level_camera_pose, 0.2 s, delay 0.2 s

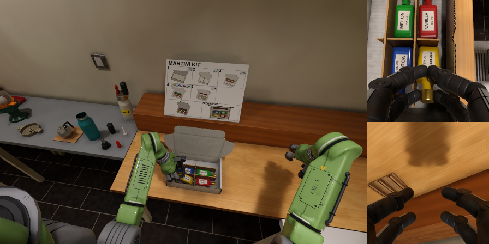R 476 571 340, 28 87 41, -79 -3 61, 34, tips 18 -25 147, 18 25 146, -18 25 146, -18 -25 146. L -18 714 341, 42 91 -6, -15 0 -99, 0, tips 18 6 146, 18 -7 146, -18 -15 146, -18 15 146. Base. Camera 1631, 0 72 69, 100 0 0
R619643335528587541421497561034t500500500i500500500m500500500r500500500 L496679335542591494485500401000t500500500i500500500m500500500r500500500 B500500500

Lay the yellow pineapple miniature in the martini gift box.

L496678335542591494485500401030t500520501i500481501m500489501r500511501
